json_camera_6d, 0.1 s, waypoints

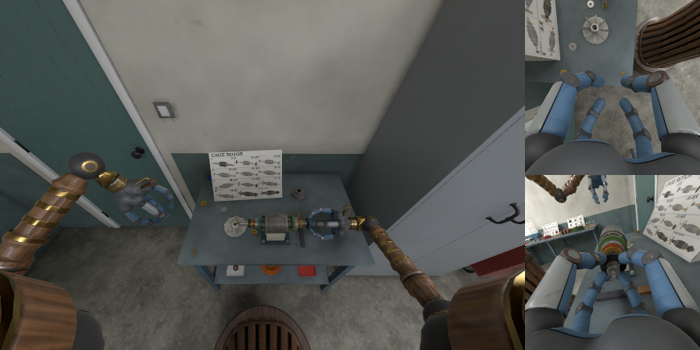R 238 237 856, -100 0 0, 0 20 98, 38, tips 0 -29 179, 29 0 179, 0 28 179, -29 0 179. L -399 149 703, 42 63 65, 67 27 -69, 48, tips 0 34 179, 34 0 179, 0 -34 179, -34 0 179. Base. Head 0 46. Camera 896, 0 -69 -72
{"right": {"position": [0.238, 0.237, 0.856], "rotation": [0.001, -0.979, 0.204, 0.003, 0.204, 0.979], "gripper": 0.038, "thumb": [0.000, -0.029, 0.179], "index": [0.029, 0.000, 0.179], "middle": [0.000, 0.028, 0.179], "ring": [-0.029, 0.000, 0.179]}, "left": {"position": [-0.399, 0.149, 0.703], "rotation": [0.606, -0.732, 0.309, 0.673, 0.266, -0.690], "gripper": 0.048, "thumb": [0.000, 0.034, 0.179], "index": [0.034, 0.000, 0.179], "middle": [0.000, -0.034, 0.179], "ring": [-0.034, 0.000, 0.179]}, "base": [0.000, 0.000, 0.000], "head": [-0.002, 0.804]}

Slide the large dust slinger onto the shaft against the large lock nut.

{"right": {"position": [0.238, 0.237, 0.856], "rotation": [0.011, -0.980, 0.201, -0.008, 0.201, 0.980], "gripper": 0.034, "thumb": [0.000, -0.026, 0.179], "index": [0.025, 0.000, 0.179], "middle": [0.000, 0.025, 0.179], "ring": [-0.026, 0.000, 0.179]}, "left": {"position": [-0.399, 0.149, 0.702], "rotation": [0.601, -0.737, 0.308, 0.674, 0.260, -0.692], "gripper": 0.049, "thumb": [0.000, 0.034, 0.179], "index": [0.034, 0.000, 0.179], "middle": [0.000, -0.034, 0.179], "ring": [-0.034, 0.000, 0.179]}, "base": [0.000, 0.000, 0.000], "head": [-0.004, 0.807]}
